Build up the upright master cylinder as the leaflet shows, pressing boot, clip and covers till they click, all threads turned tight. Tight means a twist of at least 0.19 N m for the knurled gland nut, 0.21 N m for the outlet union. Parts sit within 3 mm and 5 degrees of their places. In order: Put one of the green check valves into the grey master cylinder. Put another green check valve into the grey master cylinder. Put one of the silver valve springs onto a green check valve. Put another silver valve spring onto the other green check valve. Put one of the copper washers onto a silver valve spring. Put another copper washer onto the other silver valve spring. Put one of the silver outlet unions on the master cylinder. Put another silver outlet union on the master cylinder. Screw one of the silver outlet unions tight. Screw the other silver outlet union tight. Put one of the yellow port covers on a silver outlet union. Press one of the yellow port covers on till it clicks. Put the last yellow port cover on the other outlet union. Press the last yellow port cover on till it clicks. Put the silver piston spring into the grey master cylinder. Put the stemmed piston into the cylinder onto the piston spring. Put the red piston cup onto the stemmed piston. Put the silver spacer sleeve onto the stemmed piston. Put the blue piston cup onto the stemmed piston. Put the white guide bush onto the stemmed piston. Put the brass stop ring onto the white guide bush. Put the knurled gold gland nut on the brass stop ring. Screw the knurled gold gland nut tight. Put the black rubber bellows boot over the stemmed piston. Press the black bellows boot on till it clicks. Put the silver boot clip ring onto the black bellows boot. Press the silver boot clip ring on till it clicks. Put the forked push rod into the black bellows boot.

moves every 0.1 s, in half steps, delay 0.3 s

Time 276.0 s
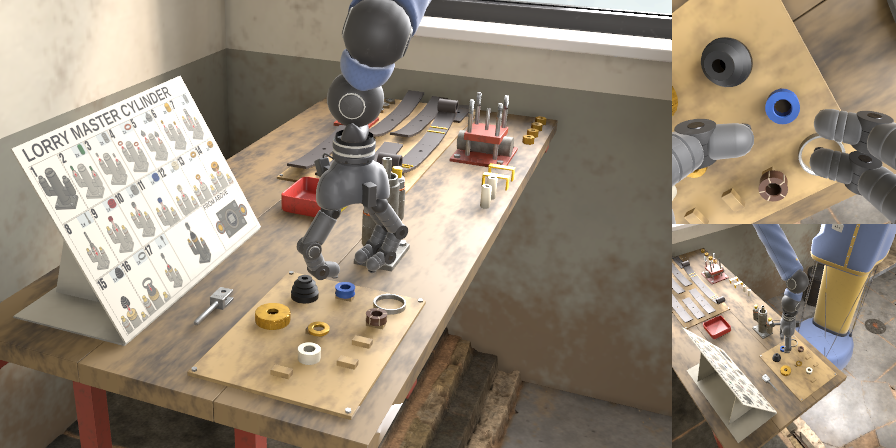C525 R508646524500600500585500553040t500468659i515530660m485530660e556501603

hold
hold
R500518510e492542523
R499538520e489562533
R499546520
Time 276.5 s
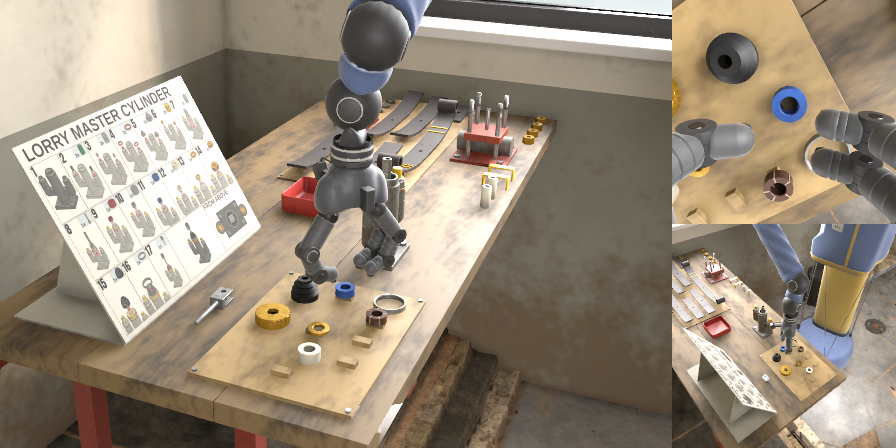C525 R508647523500600500585500553040t500468659i515530660m485531660e555502602

R499534508
R502518500
hold
hold
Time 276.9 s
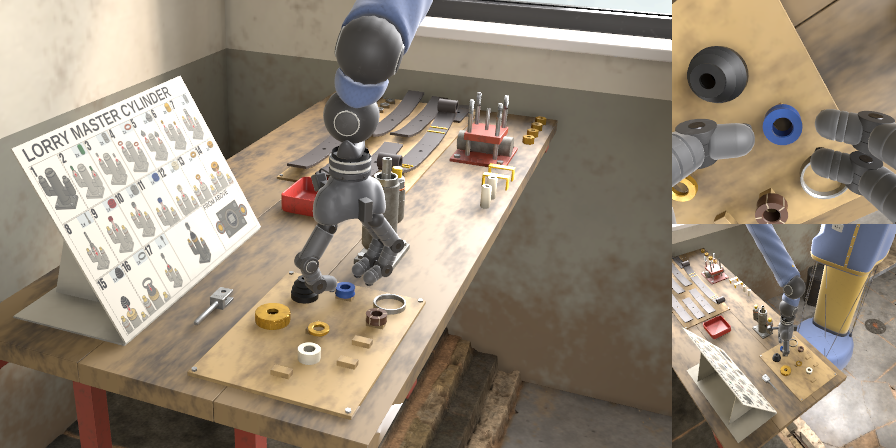C525 R507654526500600500585500553040t500468659i515530660m485531660e554510606

hold
hold
hold
R498496498t500505500i500495500m500495500
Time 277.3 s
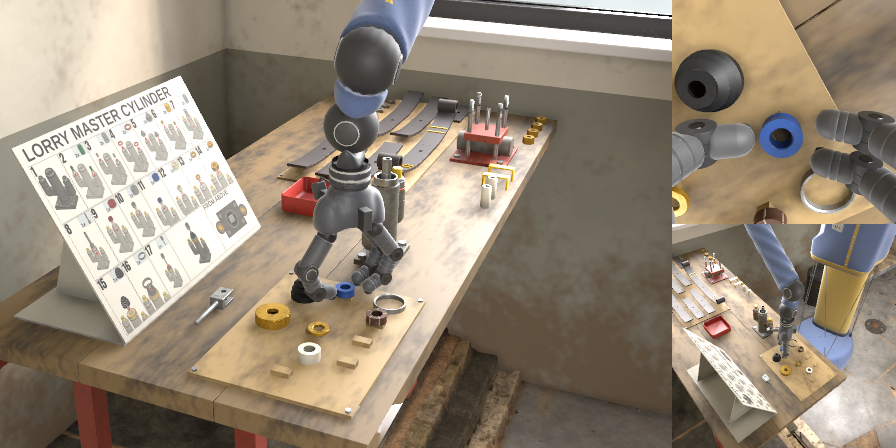C525 R507656526500600500585500553040t500468659i515530660m485531660e553512606

R498496500
Rt500505500i500495500
Rt500503500i500495500m500495500
Rt500502500i500495500m500495500
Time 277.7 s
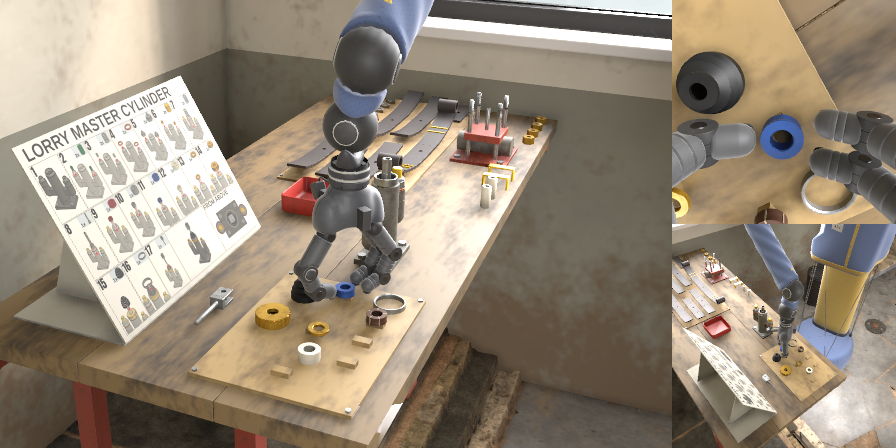C525 R507656526500600500585500553035t500470659i515528660m485528660e553512606

Rt500502500i500495500m500495500
Rt500503500i500495500m500495500
Rt500504499i500495500m500495500
Rt500499499i500495500m500501500
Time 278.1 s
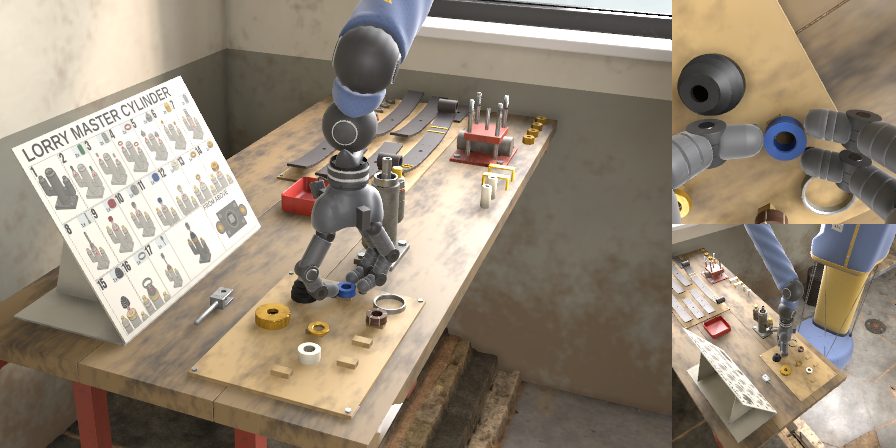C525 R507656527500600500585500553026t500474659i515522660m485523660e553512607

Rt500501499i500499499m500499499
R500494498t500501499i500500499
R500474498500506500500t500503499i500500499m500498500
R502448498500516500500
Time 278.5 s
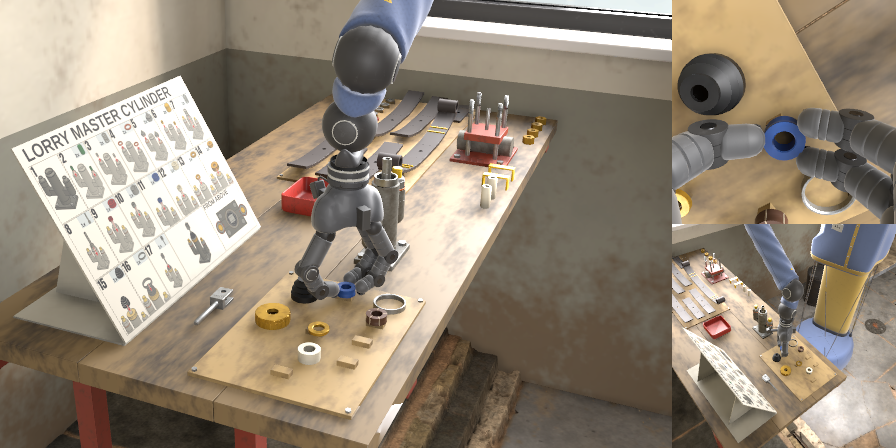C525 R507656527500600500585500553022t500475659i515518661m485521660e553512607

R502422498500530502500
R504406501502540500500
R508398513502546500500e520458528
R515402531500550500500e527456545
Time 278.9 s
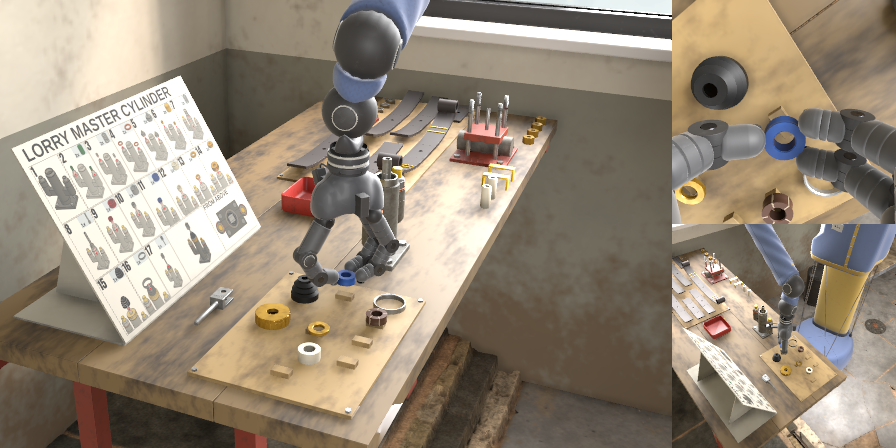C525 R507649527500600500589500546021t500476658i515519660m485520660e554509608

R525418557500550500500e534464568
R534436576500550498500e538476581
R539450585500550498500e540486590
R540456590500548498500e543490588
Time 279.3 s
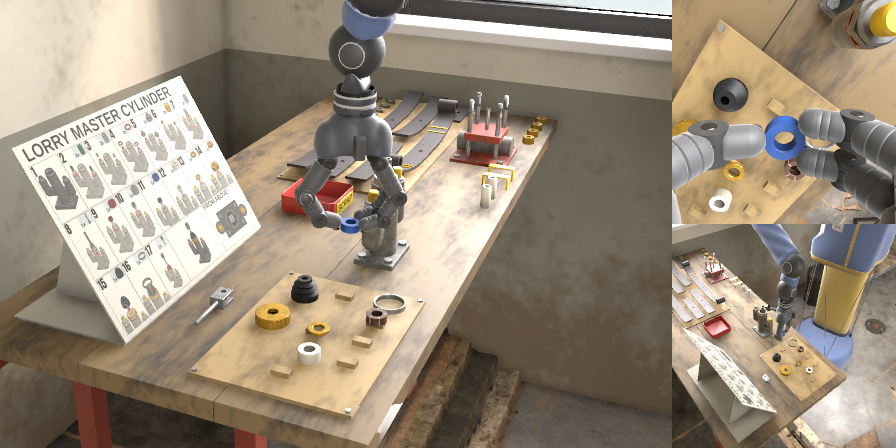C525 R509628532499600500599501513021t500476658i515519660m485520660e559500616

R538464581502544498500
R531468570502536500500
R526472555502526500500
R522478542500518498500
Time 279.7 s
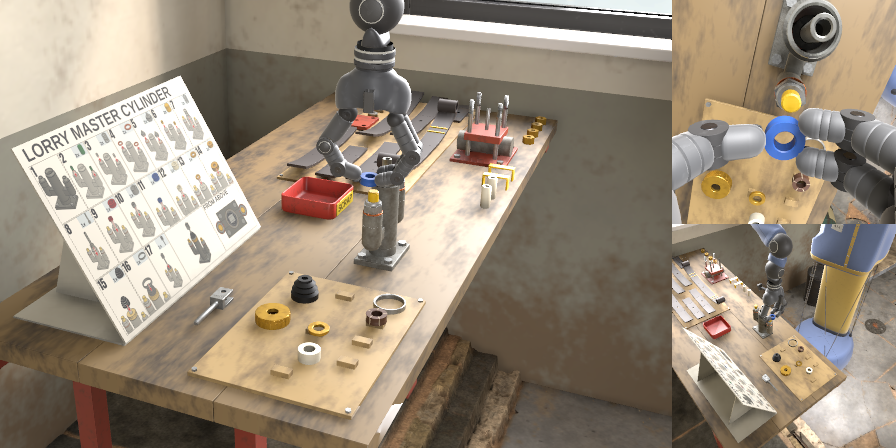C525 R517618550500600499597500477021t500476658i515519660m485520660e569495635

R513488520
hold
hold
hold
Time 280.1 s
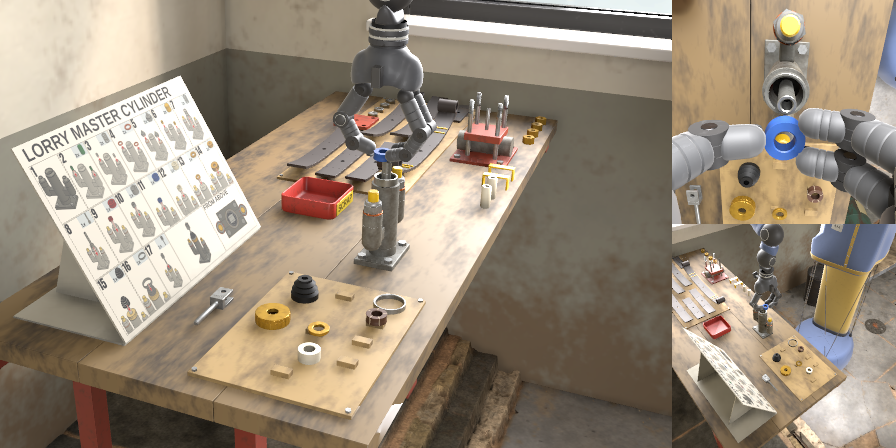C525 R522614562500600499591500459021t500476658i515519660m485520660e576493648

R502496500502500500500
R503496505
R507498505
R507498507
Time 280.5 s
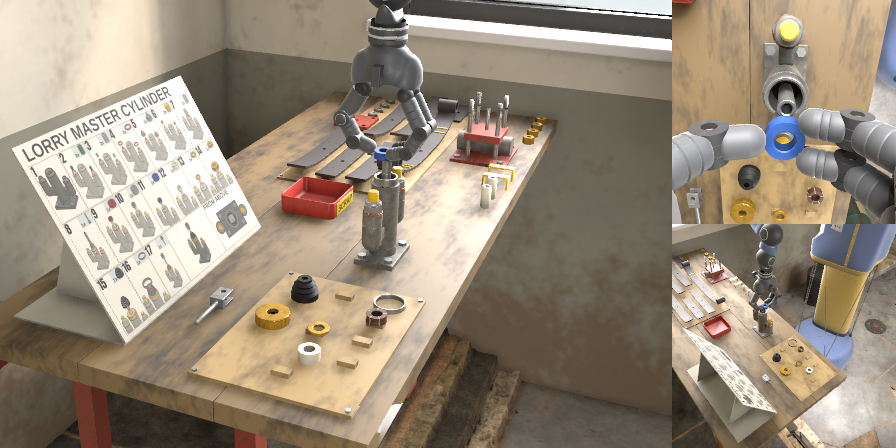C525 R522614562500600500591500460021t500476658i515519660m485520660e577493648

R507498507
R507498507
R507498507
R507500505
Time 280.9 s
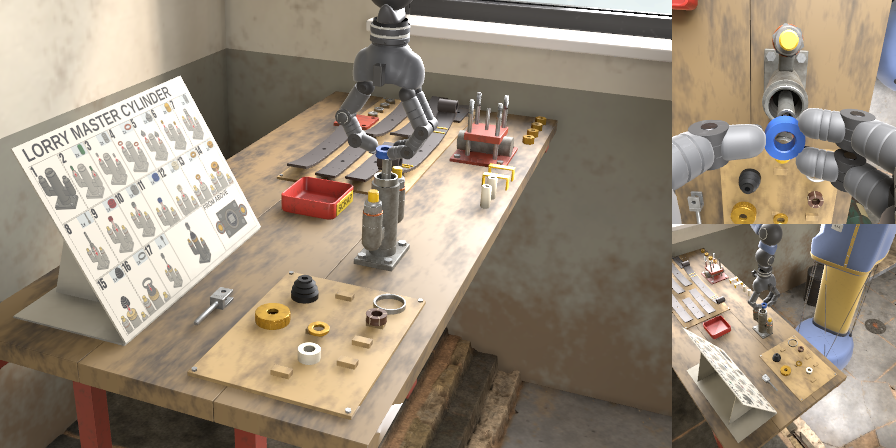C525 R522614564500600500591500459021t500476658i515519660m485520660e578493649

R506502503
R504504501
R502504498
R502502498e500500500
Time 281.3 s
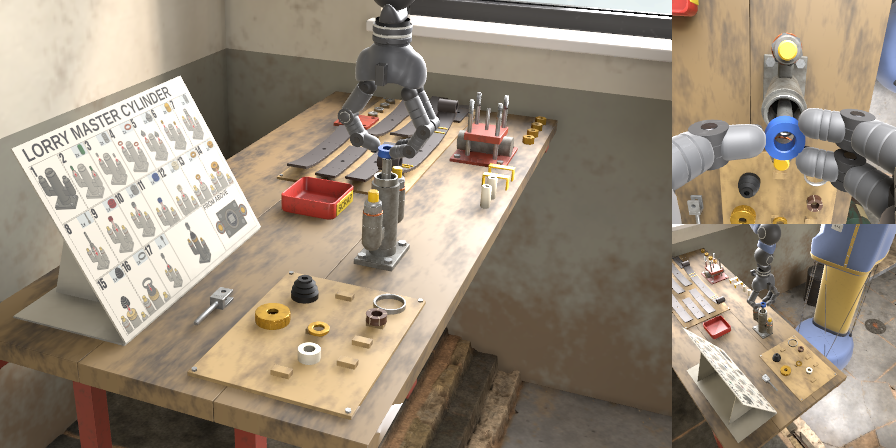C525 R523614565500600500591500460021t500476658i515519660m485520660e579494651

R502502498
R502502498
R502504498
R500504498
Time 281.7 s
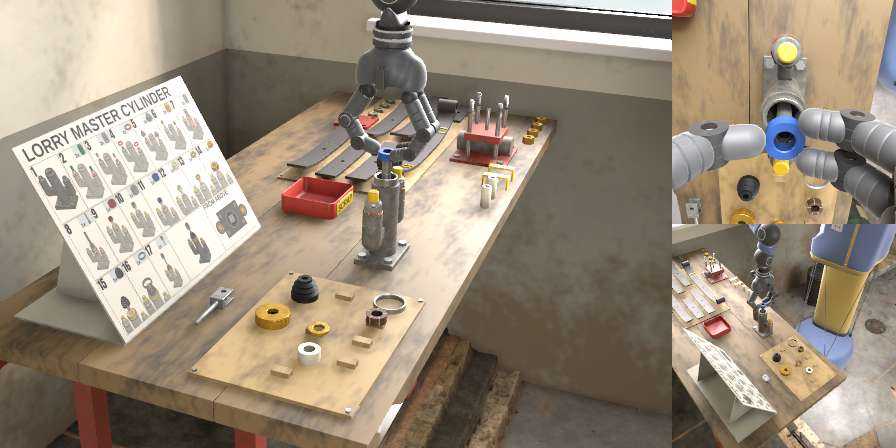C525 R523615566500600500591500460021t500476658i515519660m485520660e579494651

R502506498
R502508498
R502510498
R500510498
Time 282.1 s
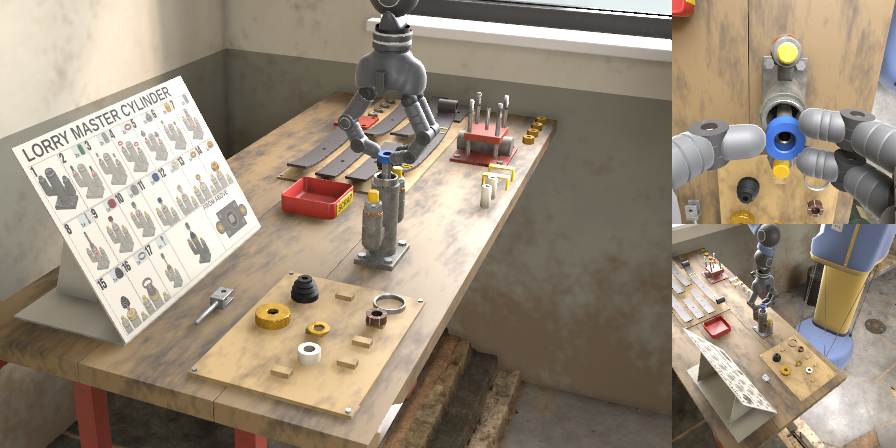C525 R523617566500600500591500460021t500476658i515519660m485520660e578494651

R500508498
R502508498
R503508496
R503510496
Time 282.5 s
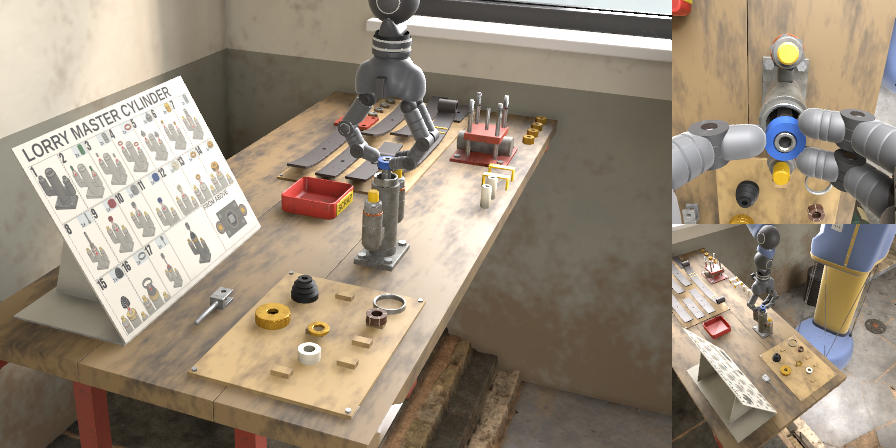C525 R523619566500600500591500459021t500476658i515519660m485520660e578496651

R502508498
R502508498
R502506498
hold
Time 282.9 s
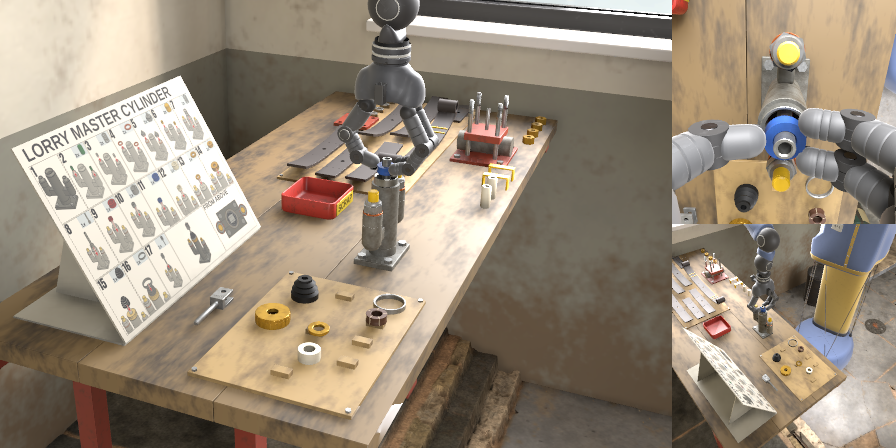C525 R523622566500600500591500459021t500476658i515519660m485520660e577497651

hold
hold
Rt500501500m500499499
Rt500501500i500499500m500499500
Rt500498500i500502500m500502500
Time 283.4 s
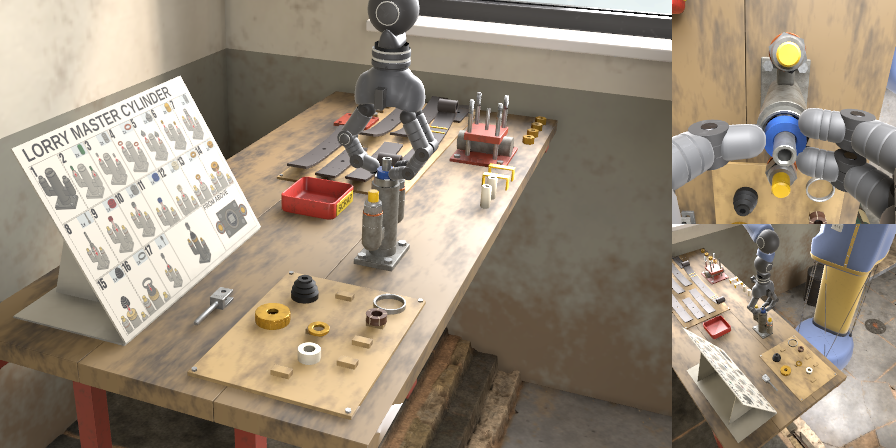C525 R523623566500600500591500459021t500476658i515519660m485520660e576498651

Rt500497500i500503500m500503500
Rt500496500i500505500m500504500
Ri500505500m500505500
Rt500499500i500504500
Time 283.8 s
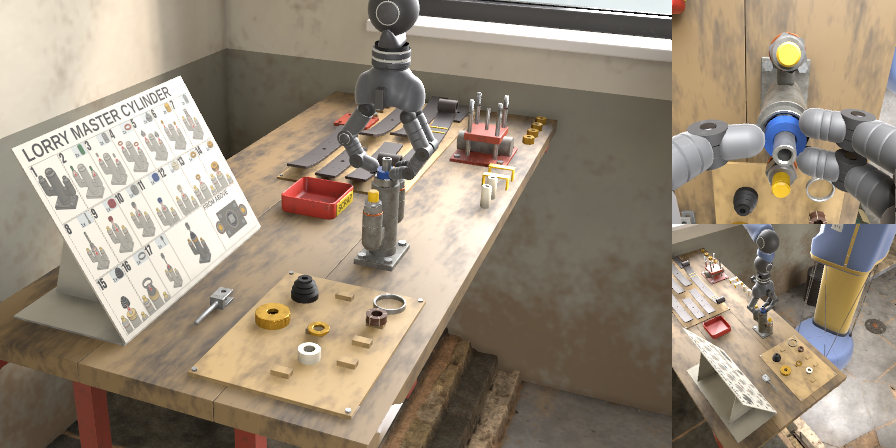C525 R523623566500600500591500459024t500474659i515520660m485521661e576498651

hold
Rt500501500
hold
hold
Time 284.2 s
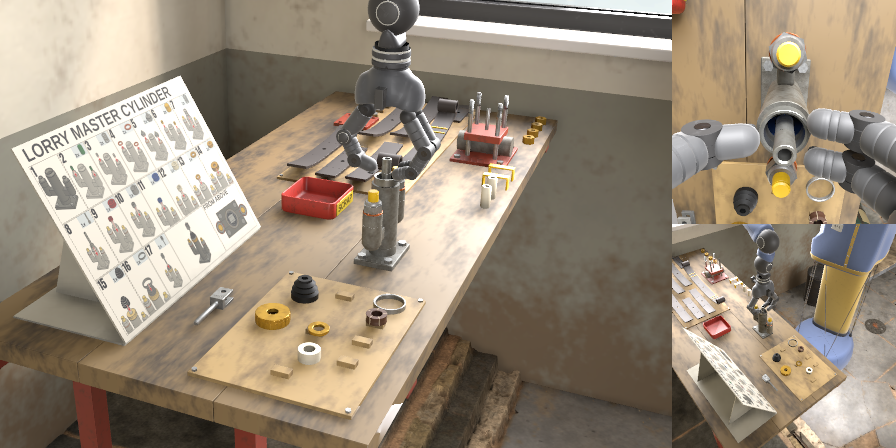C525 R523623566500600500591500459032t500472659i515525660m485526661e576498651

hold
R493482479500506500500t500495500i500506500m500505500
R485470457500512500500
R475484429500518500500e467494442
R470508410500524500500t500498500
R465522401500528502500
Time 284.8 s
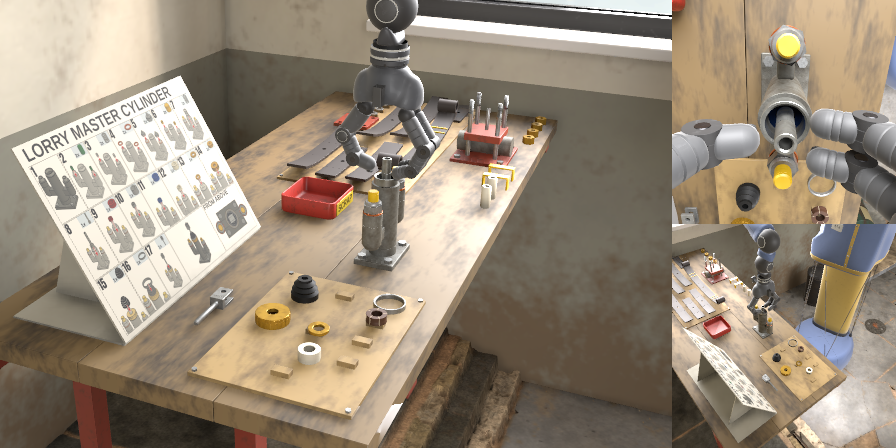C525 R522621563500600500590500457036t500470659i515529660m485529661e576498650

R465526401500528502500
R465526403500528502500m500500499
R465526403500528502500e455532412
R467526404500528502500e460532408
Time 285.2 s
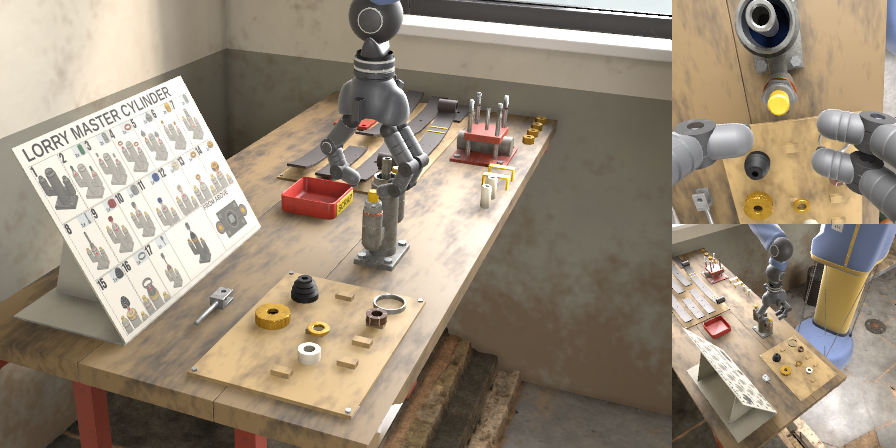C525 R515623545501600500581500441042t500467659i515532660m485531661e567499635

R465524403500528502500e464536409
R465526403500528502500e466542409
R465526403500526502500e470540408
R467528405500526502500
